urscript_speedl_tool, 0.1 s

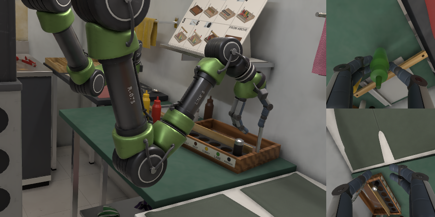R 280 306 951, 23 97 8, -92 24 -30, 39, tips 0 -28 145, 12 27 146, -12 27 146. L -107 425 1664, 0 100 0, 16 0 99, 32, tips 0 24 145, 12 -26 146, -12 -24 146. Base. Camera 532, 3 28 96, 100 -10 0

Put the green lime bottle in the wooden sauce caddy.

speedl(in_tool([0.000, 0.000, 0.000, 0.00, 0.00, 0.00]), a=5) # right
rq_move(176) # right
set_thumb([0.000, 0.000, 0.000]) # right
set_index([0.000, 0.000, 0.000]) # right
set_middle([0.000, 0.000, 0.000]) # right
speedl(in_tool([-0.027, -0.212, -0.058, -0.02, -0.01, 0.09]), a=5) # left
rq_move(221) # left
set_thumb([0.000, 0.000, 0.000]) # left
set_index([0.000, 0.000, 0.000]) # left
set_middle([0.000, 0.000, 0.000]) # left
set_base([0.000, 0.000, 0.00])
